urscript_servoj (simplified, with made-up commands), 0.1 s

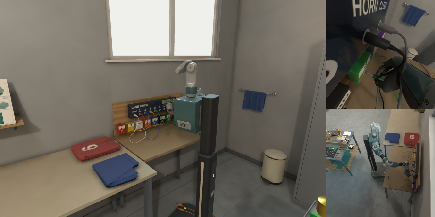R joints 92 63 -121 86 -128 76 -31, 554 -499 872, 33 -8 -94, -25 -97 -1, 9, tips 15 34 124, 24 57 126, 6 58 125, -10 43 56, -22 42 51. Torso joints 710. Base. Camera -601 1145 1556, 59 -76 -26, -79 -61 0
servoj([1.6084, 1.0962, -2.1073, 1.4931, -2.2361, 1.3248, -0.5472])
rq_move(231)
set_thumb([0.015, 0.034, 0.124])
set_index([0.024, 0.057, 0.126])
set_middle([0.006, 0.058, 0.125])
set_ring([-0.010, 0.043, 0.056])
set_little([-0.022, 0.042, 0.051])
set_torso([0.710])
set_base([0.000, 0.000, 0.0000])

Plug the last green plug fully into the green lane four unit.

servoj([1.6046, 1.0851, -2.1043, 1.4725, -2.2305, 1.3184, -0.5552])
rq_move(255)
set_thumb([0.017, 0.053, 0.117])
set_index([0.022, 0.048, 0.121])
set_middle([0.005, 0.049, 0.121])
set_little([-0.021, 0.041, 0.052])
set_base([0.000, 0.000, -0.0002])
